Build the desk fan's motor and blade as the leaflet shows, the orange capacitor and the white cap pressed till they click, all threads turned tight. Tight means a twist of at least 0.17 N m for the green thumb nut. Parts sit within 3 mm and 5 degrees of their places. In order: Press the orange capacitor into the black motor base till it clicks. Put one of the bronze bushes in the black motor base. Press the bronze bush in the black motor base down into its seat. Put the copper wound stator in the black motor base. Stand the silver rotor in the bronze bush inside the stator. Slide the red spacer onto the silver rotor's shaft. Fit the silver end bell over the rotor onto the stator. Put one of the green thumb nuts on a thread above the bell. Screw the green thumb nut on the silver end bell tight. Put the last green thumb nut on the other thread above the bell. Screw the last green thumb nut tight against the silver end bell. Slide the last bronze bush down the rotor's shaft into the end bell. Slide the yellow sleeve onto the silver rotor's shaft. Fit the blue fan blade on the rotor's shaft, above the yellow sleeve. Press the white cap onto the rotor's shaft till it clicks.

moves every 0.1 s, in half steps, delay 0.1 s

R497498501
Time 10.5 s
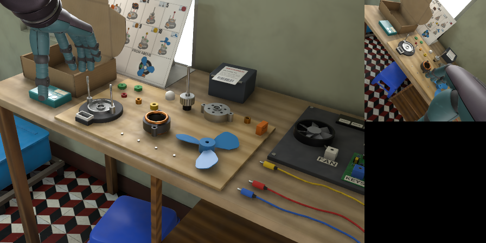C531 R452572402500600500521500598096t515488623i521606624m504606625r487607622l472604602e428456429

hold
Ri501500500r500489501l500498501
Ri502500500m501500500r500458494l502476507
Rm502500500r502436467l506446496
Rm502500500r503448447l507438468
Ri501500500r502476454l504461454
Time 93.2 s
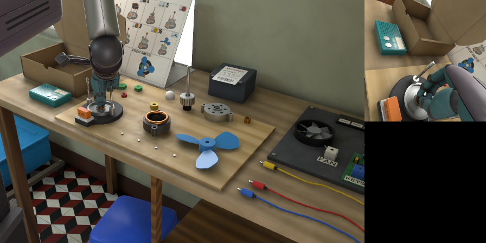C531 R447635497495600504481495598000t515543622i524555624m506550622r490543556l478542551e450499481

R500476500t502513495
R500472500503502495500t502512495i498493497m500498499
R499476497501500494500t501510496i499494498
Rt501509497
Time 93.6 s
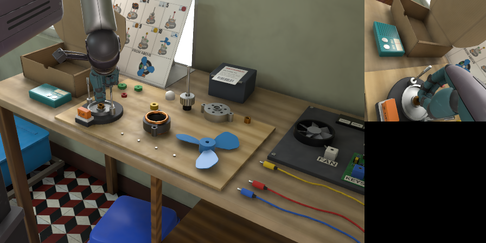C531 R447630497498600505482495598000t516545621i523553624m506551622r490543556l478542551e447495481

Rt499495502i500502501m500503502r500497510l501498508
Rt500502500i500499500m500500501r500497508l501498507
Rt499494502i500502501m500504502r500498508l501498507
Rm500503502r500500502
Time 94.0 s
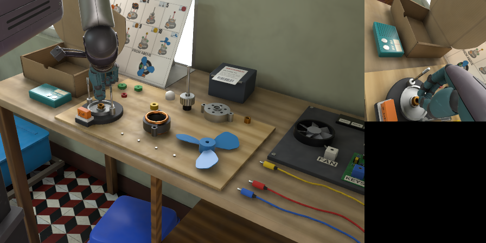C531 R447630497499600504481496598000t516543623i523554625m506552624r490540564l479539558e446494481

Rr500500502
R501492498t500485501i500512500m500514501
R504480497t500475501i500524500m500524500
R515466492t500465500i500534500m500532500
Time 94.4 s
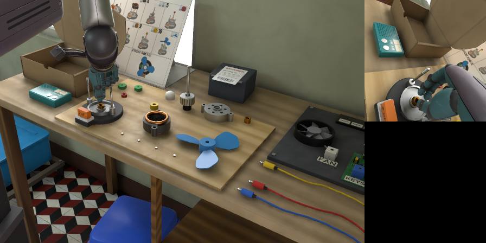C531 R447628497499600504481496598033t515523625i523571626m506571626r490540566l479539559e446493481

R533456482t500464500i500537500m500535500
R544458476500506500500t500474499m500526499
R543468478500518500500t500485499
R537482482500530500500m500506499
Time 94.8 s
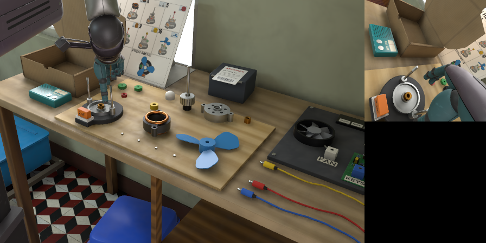C531 R453622494499600505485495599094t515493624i524602625m506601625r490540566l479539559e450486479

R534490483499540502500
R537494482499544502500
R540496481499546502500
R543498478498546499500
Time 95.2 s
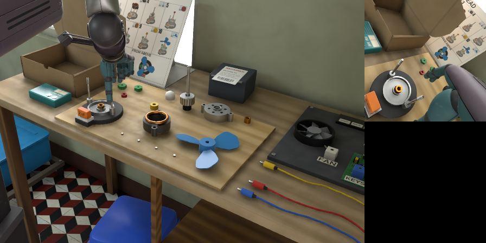C531 R459621491499600504509496599096t515491624i523602625m506603625r490540566l479539559e452485478

R549500474498546499500
R555500473498546499500
R559502472500546500500
R557502473500546500500
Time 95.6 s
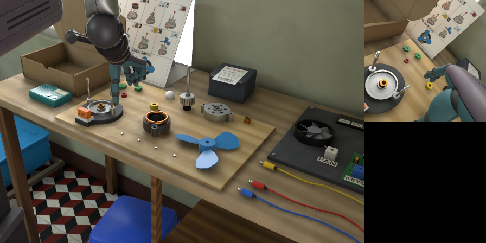C531 R468621487500600503536497593096t515491624i523602625m506603625r490540566l479539559e455485477

R554504474498546499500e508506497
R549504476498546499500e500504500
R545506479498546499500e496502503
R540506481498544499500e496504503
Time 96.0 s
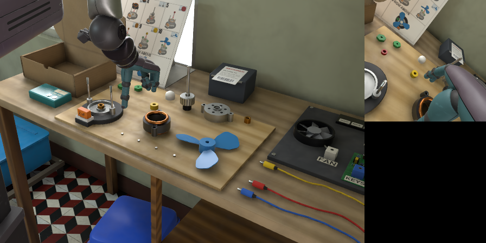C531 R478622483501600502562498578096t515491624i523602625m506603625r490540566l479539559e456486477

R536506484499544502500e494502504
R538514480499534502500e504510502
R546526477500522500500e524526496
R543536478
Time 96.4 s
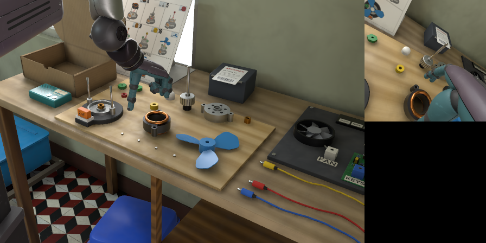C531 R484624480501600502575499566096t515491624i523602625m506603625r490540566l479539559e457488477

R529538485
R512530493
R504518497
hold
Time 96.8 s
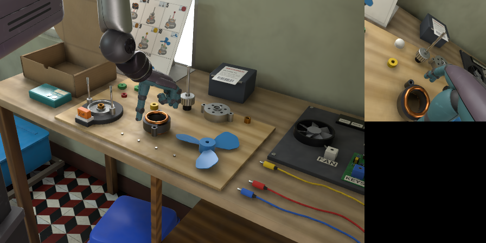C531 R487630479501600502576498565096t515491624i523602625m506603625r490540566l479539559e461494476

hold
hold
R498514499t500506500i500495500m500494500
R498528499498498499500
R498536499t500506500i500496500m500494500
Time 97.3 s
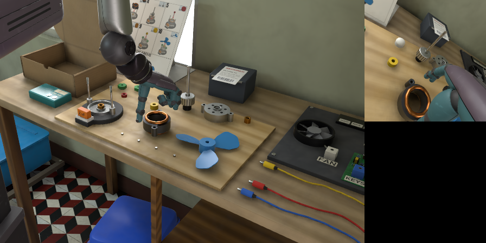C531 R487632479501600501576498565088t515496624i523598626m506599625r490540566l479539559e461496476

R499532497t500505500i500496500m500494500
R499520497t500506500i500495500m500494500
Rt500506500m500494500
Rt500506500i500496500m500495500
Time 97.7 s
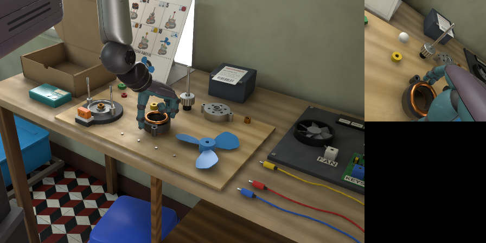C531 R487636479501600501576498565077t515501624i523593626m506593625r490540566l479539559e460500477

Rt500506500i500496500m500495500
Rt500506500i500496500m500495500
Rt500501500i500496500m500500501
Rt500502500i501500500m500499500
Rt500511500i500496500m500495500r500500499l500500499
Rt501521499i500492500m500490499r500500497l500500497
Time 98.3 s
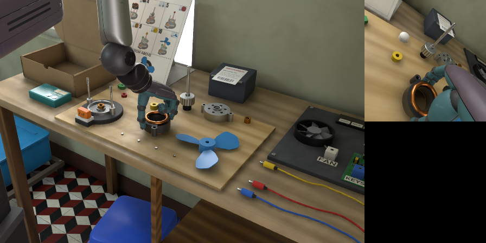C531 R487637479502600501576498565069t515505624i524589625m506589625r490540566l479539559e460500477

Rt501526498i499489500m500488498l501500497
Ri499489500m500488498r500500497
Rt501525498i499487500m500486498r500500497l501501497
R501492498
